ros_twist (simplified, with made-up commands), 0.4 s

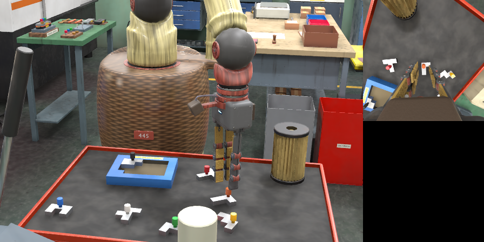R 623 264 60, 1 0 -100, 88 47 1, 32. Camera 1613 264 559, -93 -10 -35, -11 99 1

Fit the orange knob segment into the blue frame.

twist: {linear: {x: 0.000, y: 0.000, z: -0.033}, angular: {x: 0.00, y: 0.00, z: 0.00}}
gripper: {position: 0.025}
